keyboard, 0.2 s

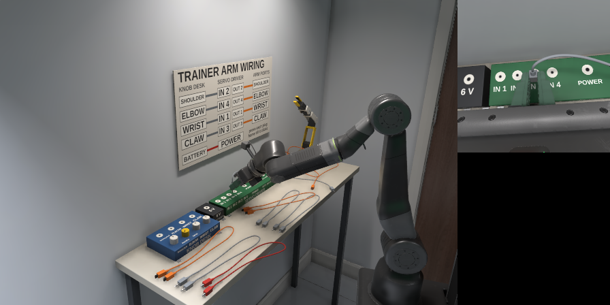R 18 562 1203, -56 71 43, 61 0 79, 11. Base. Camera 1463, 0 34 94, 100 1 0

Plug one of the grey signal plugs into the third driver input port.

> a9 f3 w7 x11
